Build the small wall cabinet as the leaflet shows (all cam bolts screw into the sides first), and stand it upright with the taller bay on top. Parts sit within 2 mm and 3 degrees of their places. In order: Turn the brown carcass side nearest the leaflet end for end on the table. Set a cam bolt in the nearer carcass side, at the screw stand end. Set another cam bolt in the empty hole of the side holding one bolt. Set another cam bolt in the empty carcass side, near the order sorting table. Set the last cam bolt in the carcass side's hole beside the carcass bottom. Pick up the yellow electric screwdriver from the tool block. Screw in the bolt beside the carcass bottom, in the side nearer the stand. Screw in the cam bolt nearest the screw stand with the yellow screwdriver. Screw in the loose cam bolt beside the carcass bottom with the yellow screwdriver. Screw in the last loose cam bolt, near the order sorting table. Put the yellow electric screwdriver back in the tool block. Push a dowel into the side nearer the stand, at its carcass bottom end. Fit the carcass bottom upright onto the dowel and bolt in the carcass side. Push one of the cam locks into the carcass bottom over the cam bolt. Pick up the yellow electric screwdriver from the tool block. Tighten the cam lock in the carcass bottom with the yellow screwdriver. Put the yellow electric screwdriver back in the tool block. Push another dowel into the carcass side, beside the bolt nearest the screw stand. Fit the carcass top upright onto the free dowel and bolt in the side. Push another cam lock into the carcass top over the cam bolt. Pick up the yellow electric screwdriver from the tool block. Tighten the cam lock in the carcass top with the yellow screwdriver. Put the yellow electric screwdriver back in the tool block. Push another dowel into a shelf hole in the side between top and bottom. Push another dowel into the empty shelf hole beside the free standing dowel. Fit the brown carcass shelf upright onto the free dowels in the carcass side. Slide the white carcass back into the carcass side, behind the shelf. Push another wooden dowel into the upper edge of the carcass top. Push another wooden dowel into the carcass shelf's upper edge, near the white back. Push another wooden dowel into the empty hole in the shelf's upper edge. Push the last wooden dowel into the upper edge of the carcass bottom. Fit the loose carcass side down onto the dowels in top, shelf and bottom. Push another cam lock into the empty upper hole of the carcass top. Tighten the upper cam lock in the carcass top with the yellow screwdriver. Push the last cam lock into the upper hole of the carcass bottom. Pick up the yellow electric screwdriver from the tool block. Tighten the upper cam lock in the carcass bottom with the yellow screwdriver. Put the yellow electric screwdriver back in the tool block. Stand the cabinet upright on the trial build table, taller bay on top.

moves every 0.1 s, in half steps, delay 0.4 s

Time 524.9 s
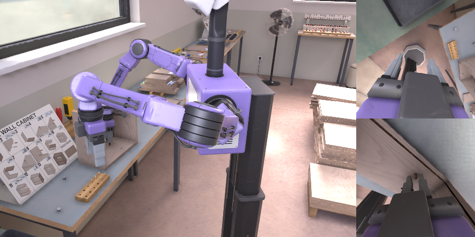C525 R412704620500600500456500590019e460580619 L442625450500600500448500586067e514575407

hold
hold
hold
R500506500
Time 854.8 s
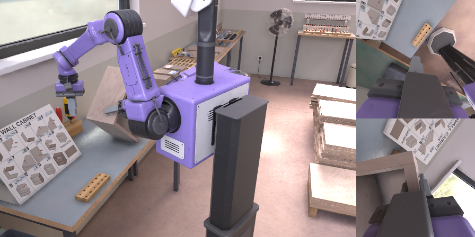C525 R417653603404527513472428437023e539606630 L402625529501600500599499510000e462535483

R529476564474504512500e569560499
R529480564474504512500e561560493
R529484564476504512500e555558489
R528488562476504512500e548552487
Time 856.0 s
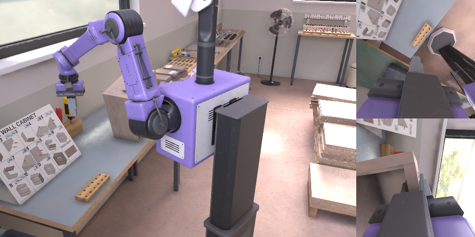C525 R432641638400508504491402480023e570627630 L402625530500600500599500510000e462535483

R512498524496498499500
R517500533496498501500
R519502540496500501500
R520504542496502501500 L502500508
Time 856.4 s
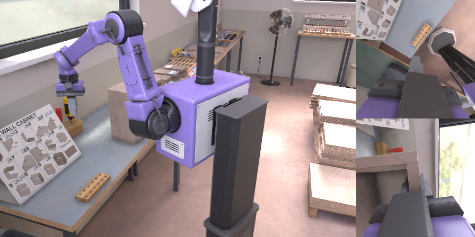C525 R436642646400502505498400494024e573634626 L402625529501600500599499510000e462535483

R516504539499504503500
R515506533499504503500e505494503
Re504500501
hold
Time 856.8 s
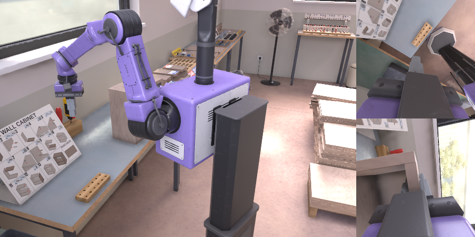C525 R438642649400501503499400500023e574632627 L402625528501600500599499510000e462534483

R505506517 L502498506
hold
hold
R503504510501500502500
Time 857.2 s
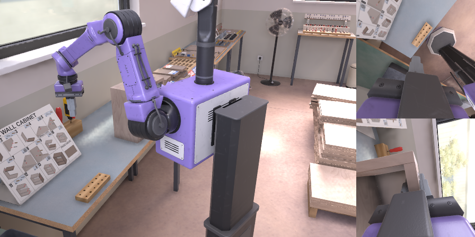C525 R439642651400501503499400500023e574630628 L402625528501600500599499510000e462535483

R499502503500500500525 L502500506
R498500501
hold
R499498498
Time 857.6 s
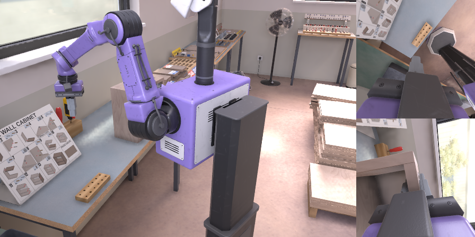C525 R439642652400501503499400501023e574630628 L402625528501600500599499510000e462535483

R498498494 L498500494
hold
hold
hold
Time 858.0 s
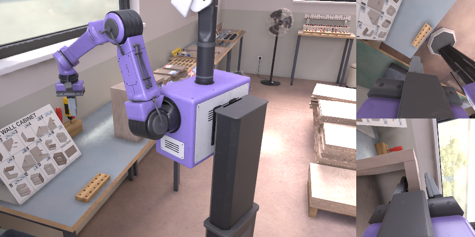C525 R439642652400501504499400501048e574630628 L402625530500600500599500510000e462535483

hold
R503500501 L501500502
R506500498
R529498487
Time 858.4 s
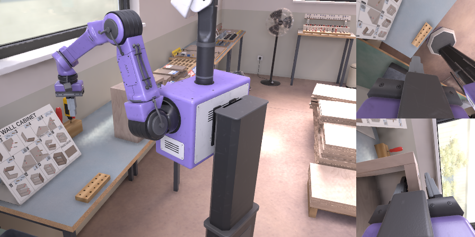C525 R439642651400501503499400501048e574630628 L402625529501600500599499510000e462535483

R557498474
R582500461
R595500455 L504498499
R598500452e595474470
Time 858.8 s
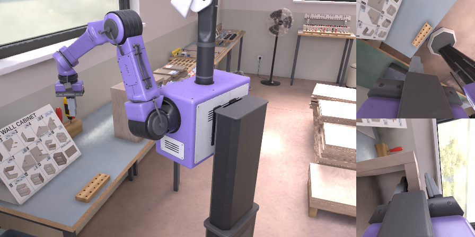C525 R440642651400501503499400501048e576630628 L402625529501600500599499510000e462535483

R599500454e593458469
R597500455e588432472
R594500453500498500500e575404478
R583498457
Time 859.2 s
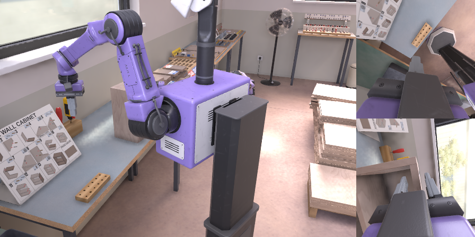C525 R453642645400501504499400501048e587630625 L402625529501600500599499510000e462535483

R568498464
R543498478
hold
hold
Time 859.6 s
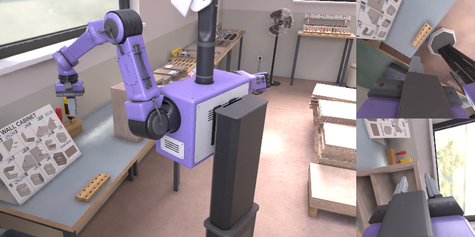C525 R470642637400501503499400501048e603619620 L402625529501600500599499510000e462534483

hold
hold
hold
R500500500
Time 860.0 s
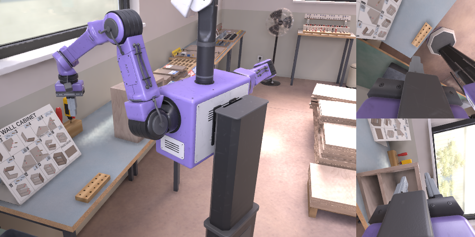C525 R477642634400501503499400501048e607604619 L402625529501600500599499510000e462534483

L500500500500500500540
L500500500500500500540
L500500500500500500540
L500500500500500500516
hold
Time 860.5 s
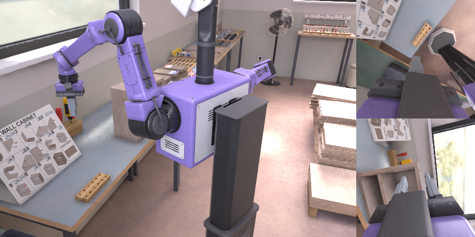C525 R477642634400501503499400501048e607604619 L402625529500600500599500510000e462534483

hold
hold
hold
hold
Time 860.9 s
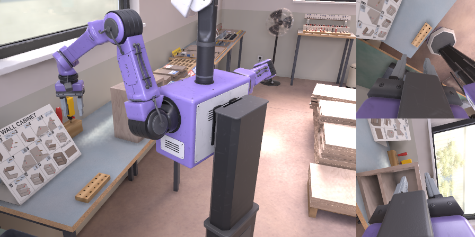C525 R477642634400501503499400501048e607604619 L402625529500600500599500510047e462534483

hold
L497498499
hold
hold
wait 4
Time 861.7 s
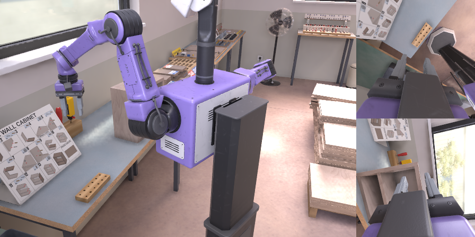C525 R477642634400501503499400501048e607604619 L402625529500600500599500510047e462534483

hold
hold
hold
hold
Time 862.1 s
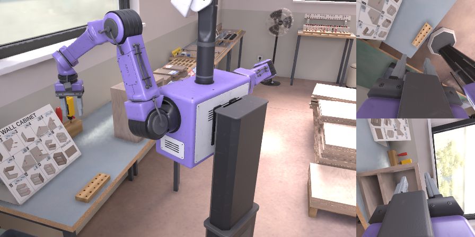C525 R477642634400501503499400501048e607604619 L402625529500600500599500510047e462534483

hold
hold
hold
hold
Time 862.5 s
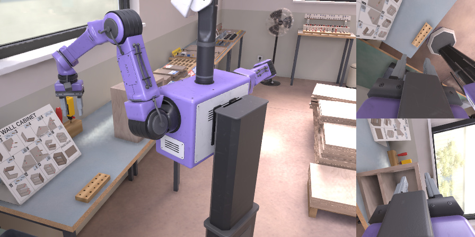C525 R477642634400501503499400501048e607604619 L402625529500600500599500510047e462534483

done
